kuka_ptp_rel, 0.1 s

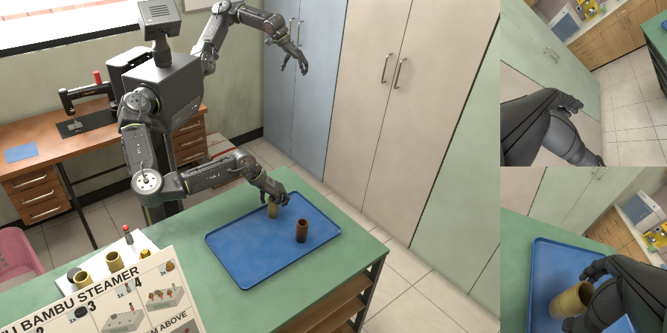R joints 58 46 -63 102 50 -65 33, 571 -161 69, 0 0 -100, 94 35 0, 54, tips 13 6 104, 20 73 105, 5 72 105, -8 34 56, -18 33 50. L joints 27 118 -15 122 103 -55 27, 413 390 295, 0 0 -100, -100 0 0, 81, tips 13 10 103, 18 -89 104, 3 -90 105, -11 -90 102, -24 -88 86. Torso joints 732. Base. Camera 915 -991 929, -36 70 -62, 89 45 -2

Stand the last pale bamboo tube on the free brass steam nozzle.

R: GRIP(42.9)
